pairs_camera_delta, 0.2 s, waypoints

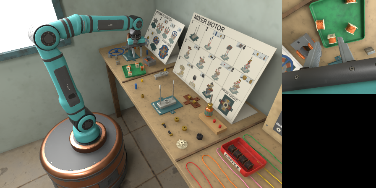R -24 -268 1435, 7 78 62, -98 18 -12, 38. Camera 802, -7 -78 -63

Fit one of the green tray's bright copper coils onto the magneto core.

position x=-6 y=+26 z=+53 rotation rx=+0.6 ry=+0.1 rz=+0.2
